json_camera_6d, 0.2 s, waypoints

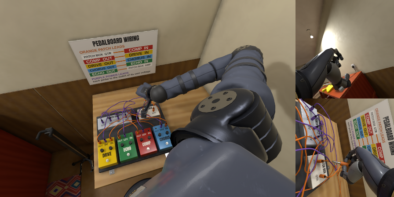R -8 -5 729, 21 25 94, -83 -47 31, 2, tips 18 34 106, 19 57 108, 6 46 62, -11 43 55, -22 42 50. L -537 156 274, -62 -16 77, 36 81 47, 33, tips 15 -13 110, 15 -80 110, 7 -43 74, -10 -40 66, -21 -39 60. Base. Head -46 52. Camera 750, 0 -62 -79
{"right": {"position": [-0.008, -0.005, 0.729], "rotation": [-0.520, 0.847, -0.110, -0.828, -0.468, 0.310], "gripper": 0.002, "thumb": [0.018, 0.034, 0.106], "index": [0.019, 0.057, 0.108], "middle": [0.006, 0.046, 0.062], "ring": [-0.011, 0.043, 0.055], "little": [-0.022, 0.042, 0.050]}, "left": {"position": [-0.537, 0.156, 0.274], "rotation": [0.695, -0.566, 0.444, 0.361, 0.808, 0.466], "gripper": 0.033, "thumb": [0.015, -0.013, 0.110], "index": [0.015, -0.080, 0.110], "middle": [0.007, -0.043, 0.074], "ring": [-0.010, -0.040, 0.066], "little": [-0.021, -0.039, 0.060]}, "base": [0.000, 0.000, 0.000], "head": [-0.804, 0.906]}

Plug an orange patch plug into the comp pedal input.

{"right": {"position": [-0.007, 0.008, 0.719], "rotation": [-0.399, 0.914, -0.077, -0.899, -0.374, 0.226], "gripper": 0.000, "thumb": [0.018, 0.043, 0.102], "index": [0.020, 0.048, 0.103], "middle": [0.006, 0.046, 0.062], "ring": [-0.011, 0.043, 0.055], "little": [-0.022, 0.042, 0.050]}, "left": {"position": [-0.537, 0.156, 0.274], "rotation": [0.695, -0.566, 0.444, 0.361, 0.808, 0.466], "gripper": 0.034, "thumb": [0.015, -0.013, 0.110], "index": [0.015, -0.081, 0.110], "middle": [0.007, -0.043, 0.074], "ring": [-0.010, -0.040, 0.066], "little": [-0.021, -0.039, 0.060]}, "base": [0.000, 0.000, 0.000], "head": [-0.805, 0.906]}
